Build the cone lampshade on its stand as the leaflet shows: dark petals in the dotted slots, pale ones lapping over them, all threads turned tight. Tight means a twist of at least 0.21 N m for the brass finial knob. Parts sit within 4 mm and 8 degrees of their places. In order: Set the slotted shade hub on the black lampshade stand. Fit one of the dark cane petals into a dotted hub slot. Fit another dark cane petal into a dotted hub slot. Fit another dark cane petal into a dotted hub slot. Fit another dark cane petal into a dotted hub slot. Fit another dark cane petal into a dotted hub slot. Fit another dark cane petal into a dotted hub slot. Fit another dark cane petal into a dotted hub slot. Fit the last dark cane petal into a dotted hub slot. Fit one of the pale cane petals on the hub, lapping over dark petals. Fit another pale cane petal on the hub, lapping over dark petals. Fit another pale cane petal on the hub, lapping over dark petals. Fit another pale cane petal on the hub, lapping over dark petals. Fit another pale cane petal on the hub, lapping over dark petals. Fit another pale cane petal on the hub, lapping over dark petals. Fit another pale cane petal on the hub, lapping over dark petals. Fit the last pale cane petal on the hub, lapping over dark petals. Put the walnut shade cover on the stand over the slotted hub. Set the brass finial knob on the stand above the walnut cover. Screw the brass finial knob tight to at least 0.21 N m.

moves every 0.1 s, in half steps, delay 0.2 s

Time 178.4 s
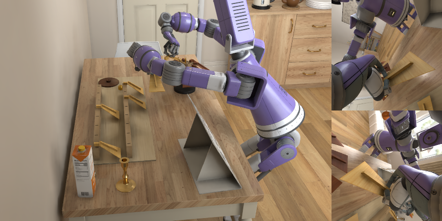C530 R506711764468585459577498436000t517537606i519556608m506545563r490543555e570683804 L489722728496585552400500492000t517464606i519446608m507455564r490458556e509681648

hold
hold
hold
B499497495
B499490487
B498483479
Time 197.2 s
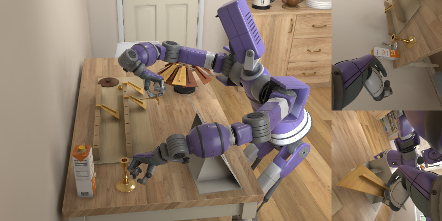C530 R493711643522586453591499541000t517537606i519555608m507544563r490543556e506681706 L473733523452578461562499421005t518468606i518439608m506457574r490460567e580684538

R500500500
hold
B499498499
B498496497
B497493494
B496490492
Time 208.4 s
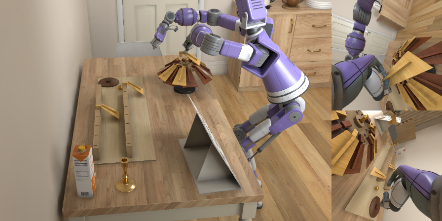C530 R478728843440580506490501400010t517529606i518565608m506544574r490541566e578687873 L531718796447584512478500402000t517464606i519445608m506455563r490457556e554668693

R464500517502530502500 L546516528500504498500e461636540
R464500517500530502500 L553530533500504498500e470652559
R466504515501528504500 L560546538502506498500e486654573
R473504512503520504500 L553554533502506498500e502626560
R489502506 L537562521e513590535
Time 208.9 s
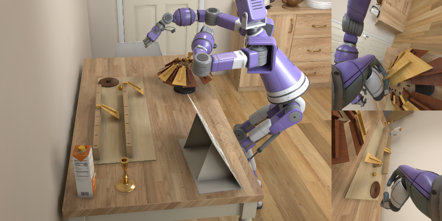C530 R468727848443578523463501407010t517529606i518565608m506544574r490541566e575684868 L545725805449585514473500404000t517464606i519445608m506455563r490457556e545704706

R498500500500502500500 L520556511e516566516
L509536505e513546508
L502518502e508526503
hold
hold
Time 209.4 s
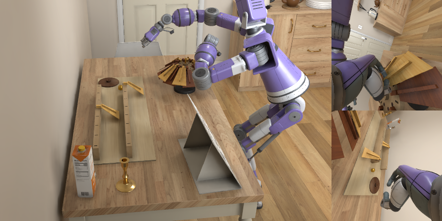C530 R466728849443578526459501409010t517529606i518565608m506544574r490541566e574684867 L551736808450585515472501404000t517464606i519445608m506455563r490457556e549721711

Lt504482488i504516489r500499500
hold
hold
hold
hold
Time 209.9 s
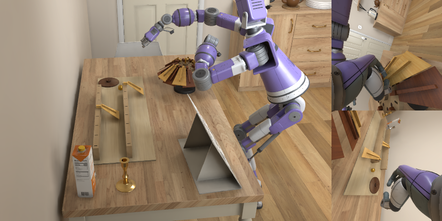C530 R466728849443578526459501409010t517529606i518565608m506544574r490541566e574684867 L551736808450585515472501404000t518464606i519445608m506455563r490457556e549721711

hold
L498506500498508498500
L498510500495512495500
L498512498495508497500
L498512498
L500512500500502500500
L500510500
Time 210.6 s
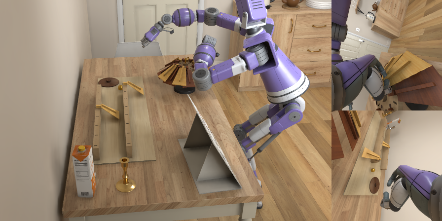C530 R466728849443578526459501409010t517529606i518565608m506544574r490541566e574684867 L550739808453587516466499406000t518464606i519445608m506455563r490457556e549721710

L500506500
hold
hold
hold
hold
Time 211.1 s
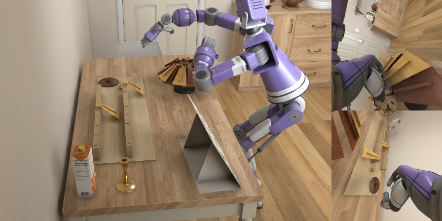C530 R466728849443578526459501409010t517529606i518565608m506544574r490541566e574684867 L550740808453587516466499406000t518464606i519445608m506455563r490457556e550722710

L502506500499500504500
L502512500499500508500e507518505
L502514500e511526505
L500512500e511524505
Le506514503
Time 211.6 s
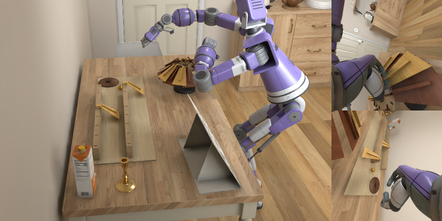C530 R466728849443578526459501409010t517529606i518565608m506544574r490541566e574684867 L551741808450585516466497406000t518464606i519445608m506455563r490457556e550724710

hold
hold
R508532497t500503500i500497500 Lt503486492i503512492
R515568494t500502499i500497499 Lt501495498i501505498
R519592493t501508497i501492496m500500497r500500498 Lt500501500i500499500
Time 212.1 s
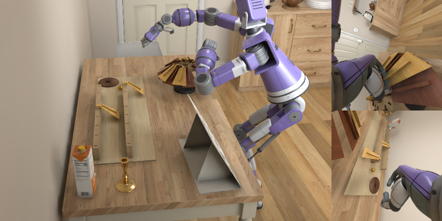C530 R466728849443578526459501409010t517529606i518565608m506544574r490541566e574685868 L551743808450585516466497406000t518464606i519445608m506455563r490457556e552727711

R517594494t501500500i500499499m500499500r500500501 Lt500502500
R513580494t501504499i501495499m500500499r500500499 Lt500502500i500498500
R506558497t499498502i499503502m500500502r500500501 L500498500t500503500i500497500
R502530500 Lt500505501i499493500m500500502r500501501
L502496500t499503500m500501506r500502505
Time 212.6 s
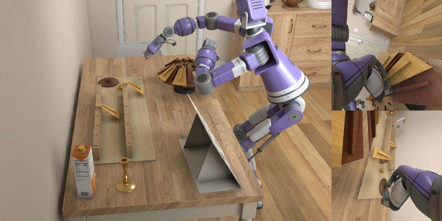C530 R471751847443578526459501409001t518535605i519558606m506543573r490541565e576694870 L551743808450585516466497406002t518466606i519443608m506455563r490457556e551727711

R500500500 L508488497t499500500i499497500m500502507r500503507
L511476494m500501507r500502506
L499460480m500500505r500501505
L482448460500498498500m500500502
L458452433497496496500m500499502
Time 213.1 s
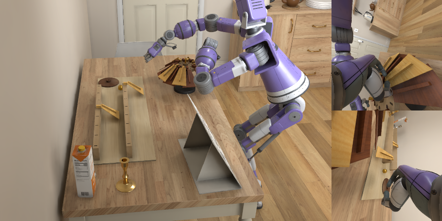C530 R471753847443578526459501409005t517533606i518562608m506544575r490541566e576695870 L552740807450585516466497406007t518469606i518437608m506457571r490460563e551726711

L441464411497496494500t500502500i500498500e517466407
L436476402499494494500e531470401
L433480398499494494500e539474404
L436482400499494494500e543478415
L434482402499494496500e543478429
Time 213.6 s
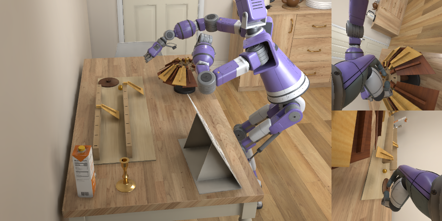C530 R471753847443578526460501409005t517533607i518562608m506544575r490541566e576695870 L539729785452587513469498405009t517470606i518436608m506456574r490460566e556716688

L434484402499494496500e540478442
L434484402499492494500e538478450
L436482402499492494500
L434482400497494494500
L434484400497494494500
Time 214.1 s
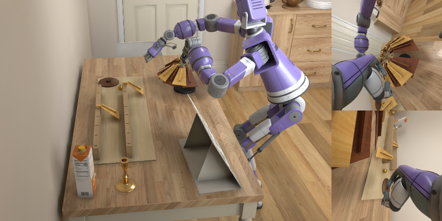C530 R471753847443578526460501409005t517533607i518562608m506544575r490541566e576695870 L521724758456589511475499403010t518470606i518435608m506456574r490460566e567710672

L434482400499494496500
L438484406499494496500
L439484408499494496500
L449490424497494496500
L464498446497496496500
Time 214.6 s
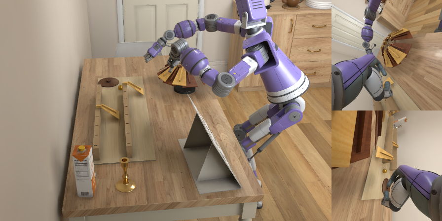C530 R471753847443578526459501409005t517533607i518562608m506544575r490541566e576695870 L504719731460591509480500402010t518470606i518435608m506456574r490460566e569706669

L480502472
L493502491498498500500
hold
hold
B502501503
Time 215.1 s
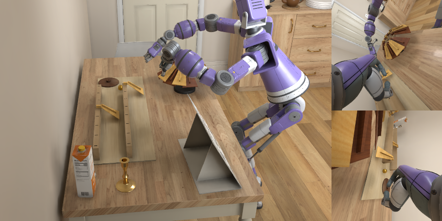C530 R471753847443578526459501409005t517533607i518562608m506544575r490541566e576695870 L497719721462592507482500402010t518470606i518435608m506456574r490460566e568705670

B506502512
B513504526
B520507540
B526510551
B530512560
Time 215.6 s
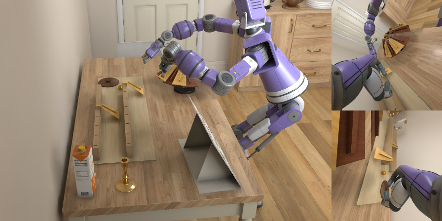C530 R463753837442578523464501407005t517533607i518562608m506544575r490541566e564695864 L497718713461592504488500401010t518470606i518435608m506456574r490460566e570705664

B534513569
B536514574
B537514574
B536514573
B534514569
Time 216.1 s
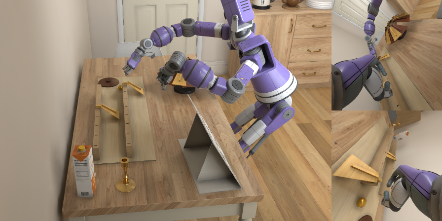C530 R434753785438578508488501401005t517533607i518562608m506544575r490541566e523695834 L497719672461592495513500401010t518470606i518435608m506456574r490460566e581705642

B532513566
B528511557
B523508546
B517506535
B510504521
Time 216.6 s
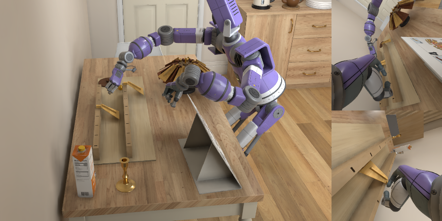C530 R419753728438578493513501401005t517533607i518562608m506544575r490541566e495695799 L507719634464592486536500407010t518470606i518435608m506456574r490460566e595705626

hold
hold
hold
hold
hold
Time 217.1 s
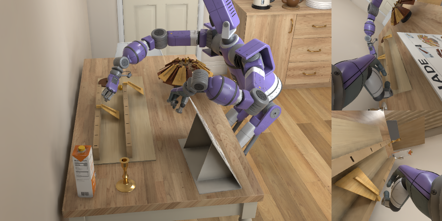C530 R418753716438578490518501402005t517533607i518562608m506544575r490541566e492695794 L511719626465592484541500409010t518470606i518435608m506456574r490460566e598705624

hold
hold
R500502500
R500518502
R500534502
R498530502
